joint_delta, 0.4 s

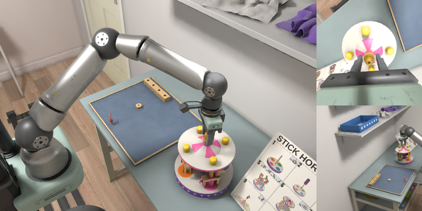R joints -6 51 -66 84 47 76 142, 532 -305 991, 0 0 -100, 42 91 0, 41. Torso joints 502. Camera 55 -749 1708, 40 63 -67, 83 -56 -3

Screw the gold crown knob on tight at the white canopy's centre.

R537447594501420455053500
